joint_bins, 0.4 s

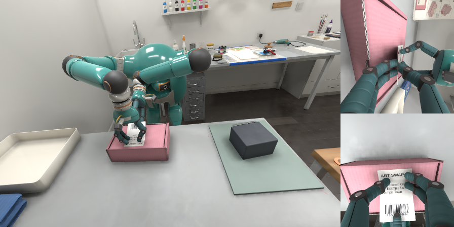R joints 135 45 -92 73 -71 87 -33, 597 -65 890, 1 -1 -100, -3 -100 1, 30, tips 0 -24 145, 12 23 146, -12 23 146. L joints 134 32 -90 120 -136 100 117, 519 -58 910, 86 -3 -51, 51 -2 86, 0, tips 0 8 145, 12 -5 147, -12 -5 146. Torso joints 330. Base. Camera 1035 121 1293, -83 -6 -56, 0 100 -9

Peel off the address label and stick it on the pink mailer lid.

127 128 128 128 128 127 128 62 128 128 128 128 128 128 128 128 128 128 128 129 127 129 127 127 0 128 135 131 128 122 130 128 123 130 128 128 128 128
